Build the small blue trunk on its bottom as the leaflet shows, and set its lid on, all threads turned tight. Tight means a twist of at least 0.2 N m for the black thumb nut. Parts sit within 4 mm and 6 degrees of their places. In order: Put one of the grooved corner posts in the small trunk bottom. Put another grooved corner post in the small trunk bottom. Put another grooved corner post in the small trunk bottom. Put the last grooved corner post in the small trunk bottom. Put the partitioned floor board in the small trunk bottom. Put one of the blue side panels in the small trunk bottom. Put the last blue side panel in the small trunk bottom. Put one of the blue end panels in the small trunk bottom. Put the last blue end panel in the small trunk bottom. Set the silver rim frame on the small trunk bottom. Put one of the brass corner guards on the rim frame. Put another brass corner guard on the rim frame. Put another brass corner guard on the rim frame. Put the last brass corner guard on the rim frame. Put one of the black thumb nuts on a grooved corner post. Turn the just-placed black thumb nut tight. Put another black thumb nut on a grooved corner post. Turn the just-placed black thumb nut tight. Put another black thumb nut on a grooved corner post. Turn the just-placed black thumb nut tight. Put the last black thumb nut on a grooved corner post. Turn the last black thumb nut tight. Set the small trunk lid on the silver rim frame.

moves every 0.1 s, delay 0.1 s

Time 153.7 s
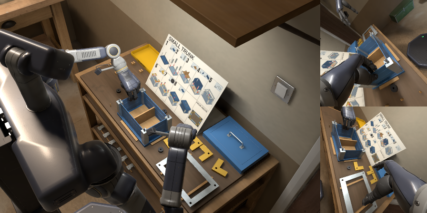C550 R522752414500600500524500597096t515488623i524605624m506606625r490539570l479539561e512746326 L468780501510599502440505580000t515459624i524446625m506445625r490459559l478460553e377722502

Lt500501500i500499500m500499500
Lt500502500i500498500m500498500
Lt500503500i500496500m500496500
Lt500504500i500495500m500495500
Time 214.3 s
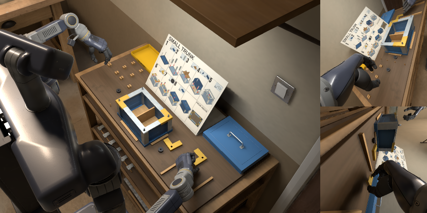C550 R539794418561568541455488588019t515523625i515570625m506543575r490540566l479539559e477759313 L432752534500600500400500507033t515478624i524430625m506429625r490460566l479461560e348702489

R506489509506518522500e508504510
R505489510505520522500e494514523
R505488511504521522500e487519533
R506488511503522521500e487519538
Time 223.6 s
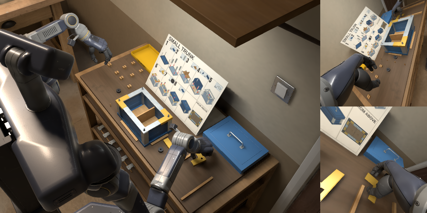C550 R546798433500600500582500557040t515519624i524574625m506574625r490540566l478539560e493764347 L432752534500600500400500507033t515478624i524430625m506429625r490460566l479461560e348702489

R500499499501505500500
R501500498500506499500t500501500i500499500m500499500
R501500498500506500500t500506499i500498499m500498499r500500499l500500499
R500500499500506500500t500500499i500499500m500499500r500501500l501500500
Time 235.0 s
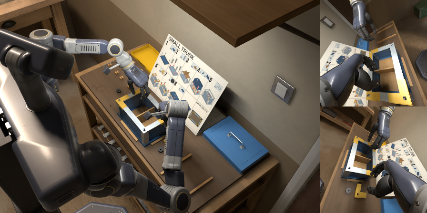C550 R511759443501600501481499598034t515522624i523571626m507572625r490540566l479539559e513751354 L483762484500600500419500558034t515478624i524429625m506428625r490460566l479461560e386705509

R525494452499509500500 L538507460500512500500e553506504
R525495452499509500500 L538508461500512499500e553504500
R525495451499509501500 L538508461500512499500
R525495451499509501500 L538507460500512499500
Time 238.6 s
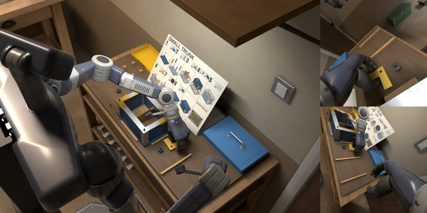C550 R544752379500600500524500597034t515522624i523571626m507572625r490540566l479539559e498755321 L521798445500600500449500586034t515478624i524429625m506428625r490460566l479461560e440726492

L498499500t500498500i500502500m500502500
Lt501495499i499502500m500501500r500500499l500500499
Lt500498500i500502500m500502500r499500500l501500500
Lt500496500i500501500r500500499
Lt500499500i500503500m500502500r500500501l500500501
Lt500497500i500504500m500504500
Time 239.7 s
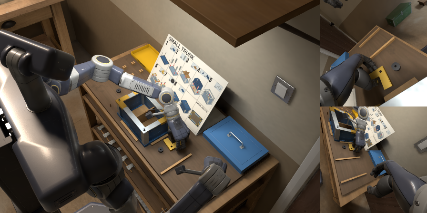C550 R544752379500600500524500597034t515522624i523571626m507572625r490540566l479539559e498755321 L521798445500600500449500586024t515472624i524433625m506433624r490460566l479461559e439726492

Li499503499r500500497l501500497
Lm500502500r500500497l500500497
hold
Lt501496499r500499498l500499498
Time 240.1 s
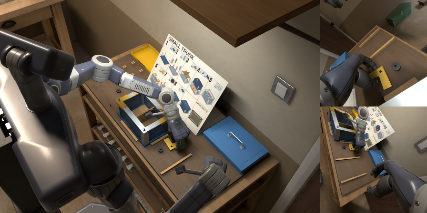C550 R544752379500600500524500597034t515522624i523571626m507572625r490540566l479539559e498755321 L521798445500600500449500586023t515471624i523434625m506433625r490460562l479461555e439726492

Lr500499498
hold
Lt501495499i500503499m500503499r500499499l500499499
Lt501493498i500504499r500499498l500499498
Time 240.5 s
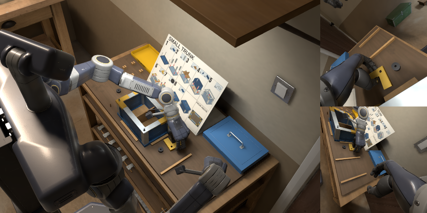C550 R544752379500600500524500597034t515522624i523571626m507572625r490540566l479539559e498755321 L521798445500600500449500586022t515471624i523434625m506433625r490459560l479460554e439726492

hold
L499498500r499499498l500499498
L499496500r499499498
L499493500t500494499
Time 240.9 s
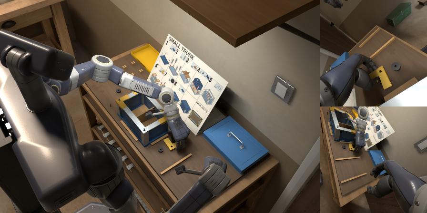C550 R544752379500600500524500597034t515522624i523571626m507572625r490540566l479539559e498755321 L521798445500600500449500586022t515471624i524434625m506434624r490458558l478459552e440726492

L498490500
L498488500
L499489500
L499493500
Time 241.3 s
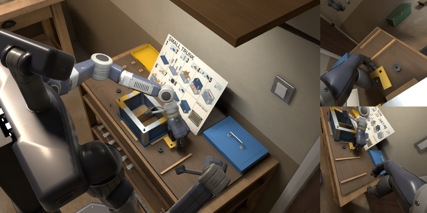C550 R544752379500600500524500597034t515522624i523571626m507572625r490540566l479539559e498755321 L521794446500600500449500586022t515471624i524434625m506434624r490458557l478458551e439724493

hold
hold
hold
L499494500
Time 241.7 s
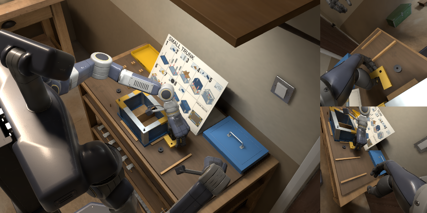C550 R544752379500600500524500597034t515522624i523571626m507572625r490540566l479539559e498755321 L521792446500600500449500586022t515471624i524434625m506434624r490458557l478458551e439723493

L499486500
L498474500e499485507
L496464500e498478510
L491457501500499500500e494476512
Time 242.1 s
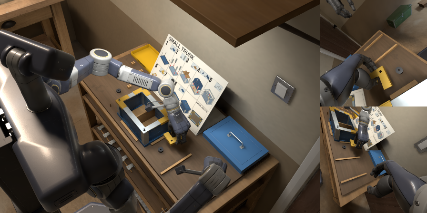C550 R544752379500600500524500597034t515522624i523571626m507572625r490540566l479539559e498755321 L520782446500600500449500586022t515471624i524434625m506434624r490458557l478458551e439717496

L484455503500498500500e487475515
L472461506500497500500
L462471507500496500500
L456484509500496501500
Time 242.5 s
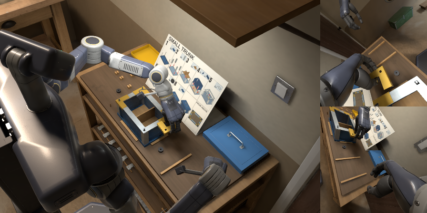C550 R544752379500600500524500597034t515522624i523571626m507572625r490540566l479539559e498755321 L509765448501600501445500584022t515471624i524434625m506434624r490458557l478458551e428708504

L454495509500496501500e459494514
L460504508500496500500e462497510
L470509506501497500500
L483509502500498501500
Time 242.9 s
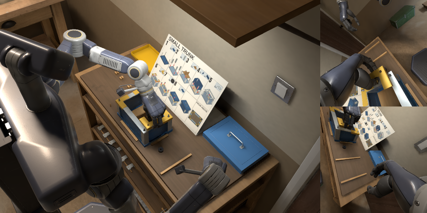C550 R544752379500600500524500597034t515522624i523571626m507572625r490540566l479539559e498755321 L492766451501600502440499580022t515471624i524434625m506434624r490458557l478458551e411706509

L492507500
L497504500
hold
hold
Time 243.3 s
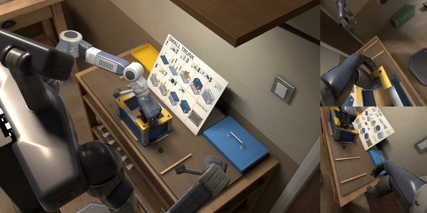C550 R544752379500600500524500597034t515522624i523571626m507572625r490540566l479539559e498755321 L490768452499600501440499580022t515471624i524434625m506434624r490458557l478458551e409708509

hold
L500500500
L500501500t501493499m500504499r500499499
L499503500
L499505499500500499500
L499507499
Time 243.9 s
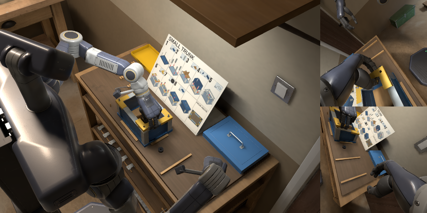C550 R544752379500600500524500597034t515522624i523571626m507572625r490540566l479539559e498755321 L491769452500600501440499580022t515471624i524434625m506434625r490457556l478458551e409709509

L499508500
L499509500
L499508499
L499506499
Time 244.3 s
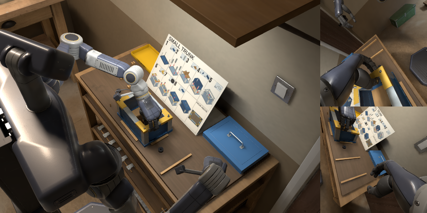C550 R544752379500600500524500597034t515522624i523571626m507572625r490540566l479539559e498755321 L491773452500600501440499580022t515471624i524434625m506434625r490457556l478458551e409711509

L499504500
hold
hold
Lt501494498i500502500m500503499
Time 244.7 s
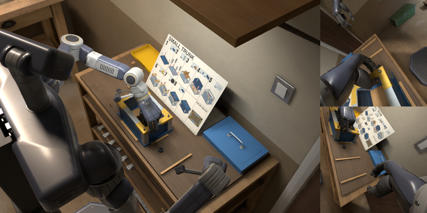C550 R544752379500600500524500597034t515522624i523571626m507572625r490540566l479539559e498755321 L491774452500600501440499580022t515471624i524434625m506434625r490457556l478458551e409712508

Lt500498500i500501500m500501500
Lt500501500i500499500m500499500
Lt500502500i500498500m500498500
Lt500503500i500496500m500496500
Li500497500m500497500
Lt500503500i500499500m500499500r500500501
Lr500501502l500500503
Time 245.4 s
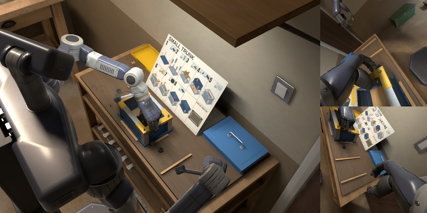C550 R544752379500600500524500597034t515522624i523571626m507572625r490540566l479539559e498755321 L491775452500600501440499580029t515475625i524431625m506430625r490457556l478458551e409712508

Lt500503500i500499500m500499500r500502506l500502505
R496499504 L498494500i500498500r500501504l500501503
R492499509 L498488501500499500500r500503504l501502505e499491502
R486500517 L495482506500495499500r500502503e492487503
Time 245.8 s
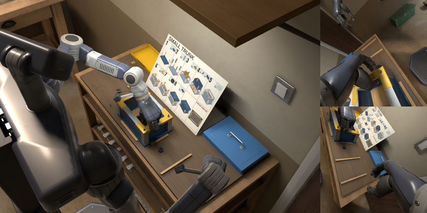C550 R543752381500600500524500597034t515522624i523571626m507572625r490540566l479539559e498755322 L491772452500600501439499579033t515477625i524429625m507429625r490459561l478460556e409710509

R480500525 L491479513499489499500r500501503e479488504
R474499533 L486481523497482499500r500500502l500500502e465490503
R470498539 L481484531497476498500r500500502e455489500
R469498541 L478487536496472498500r500500502e449490496
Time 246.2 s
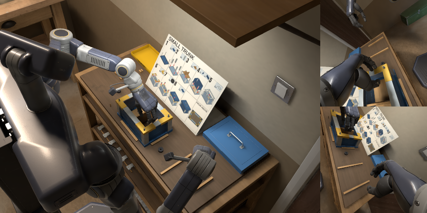C550 R533752395500600500524500597034t515522624i523571626m507572625r490540566l479539559e499757327 L485764461502600498421503561033t515477625i524429625m507429625r490461565l478461559e394705510

R470499539 L477490538496471499500r500499501e450491492
R474500533 L477492538495470499500r500499501e451489489
R480500526501501500500 L477493538495470500500e457491486
R487500517e506498509 L477497537495470501500e462494485
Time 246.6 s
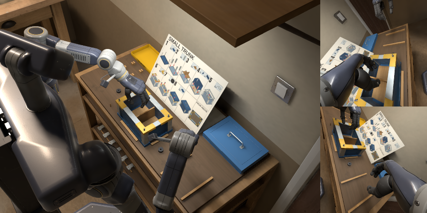C550 R522752409500600500524500597034t515522624i523571626m507572625r490540566l479539559e502757333 L476761477506600493403507524033t515477625i524429625m506429625r490460566l478461560e376701507

R492499509e505499505 L477502537495470501500e467496484
L478509538495469501500e473502485
L478515538494470501500e477507485
R500500499 L479520536494472501500e483512487
